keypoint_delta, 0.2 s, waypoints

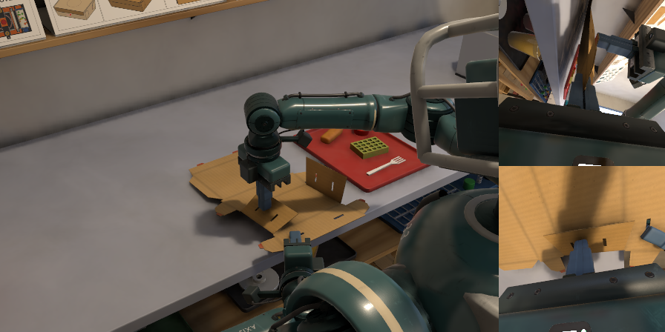R 33 726 976, 4 100 6, 56 3 -83, 0. L 89 743 885, 1 7 100, -6 -100 7, 1. Base. Camera 789, 0 55 84, 100 0 0

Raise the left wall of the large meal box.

R518484513500500500500500500 L499499500499506500499497500 B500500500
